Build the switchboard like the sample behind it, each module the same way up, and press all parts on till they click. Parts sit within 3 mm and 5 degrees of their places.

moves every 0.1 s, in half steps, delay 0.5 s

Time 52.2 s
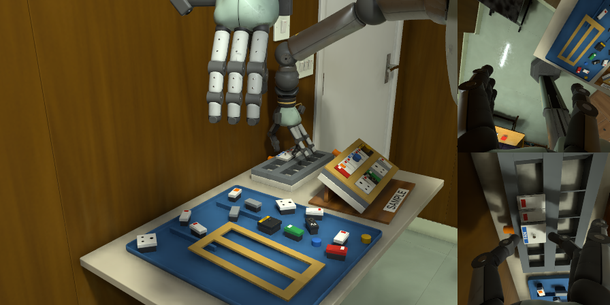C521 R545635602500600499578499437048t500467645i523595636m500532646r477595636e598521570 L506537396500600499528501596126t500576645i523426647m500426647r477426647e542455329

R503498497t500511500m500489500
Rt500505500m500495500
Rt500503500i500502498m500495499r500502498
Rm500499500r500503497
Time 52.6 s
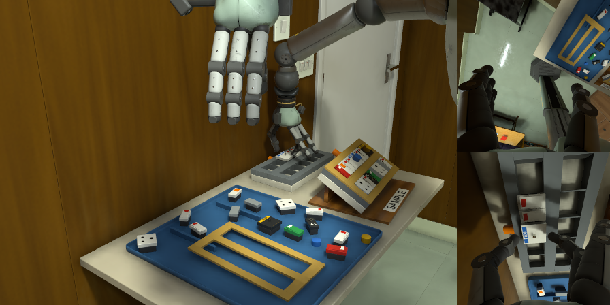C521 R545635602500600499578499437046t500467645i523600632m500531646r477600632e598521570 L506537396500600499528501596126t500576645i523426647m500426647r477426647e542455329

Rt500504500i500503497m500496500
Ri500503497m500497501r500503497
Rt500502500m500500501
Rt500503500i500502498m500495499r500502498
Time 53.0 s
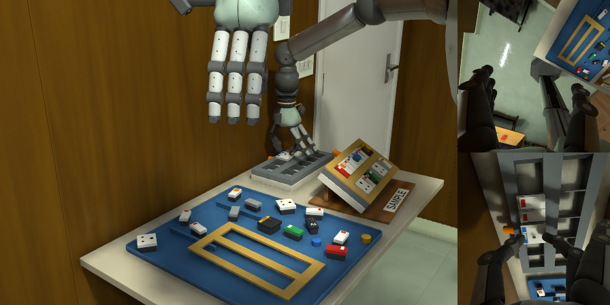C521 R545635602500600499578499437026t500477645i523600632m500520646r477600632e598521570 L506537396500600499528501596126t500576645i523426647m500426647r477426647e542455329

Rt500500501i500503497m500498500r500503497
R503502497t500501500m500497499
R503512497t500504499i500503498m500493498r500502498
R500518497t500501500i500504496m500501500r500504496
R500520497r500504496
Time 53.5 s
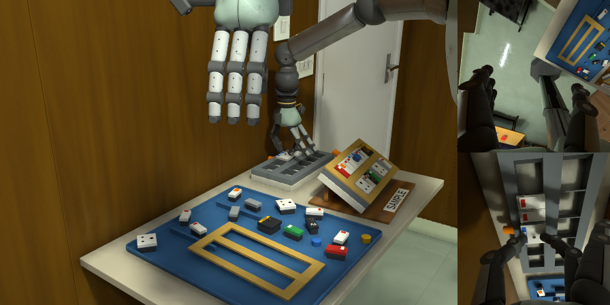C521 R545635602500600499578499437020t500480645i523599632m500518647r477599632e598521570 L506537396500600499528501596126t500576645i523426647m500426647r477426647e542455329

R503524494500500500500r500504496
R504524496m500505502
R504524496t500499501m500500501
Rt500502500i500497503m500495499r500502498
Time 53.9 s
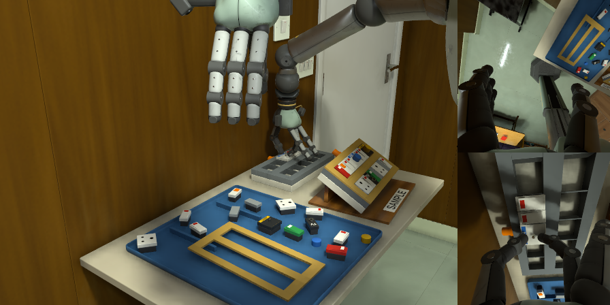C521 R545637602500600500577500437013t500482644i523600631m500513645r477598633e598522569 L506537396500600499528501596126t500576645i523426647m500426647r477426647e542455329

R506524495t500505499i500495505m500490497r500499501
Ri500494505r500496503
R507524493497500497500i500494505r500495504
Ri500494505r500495504
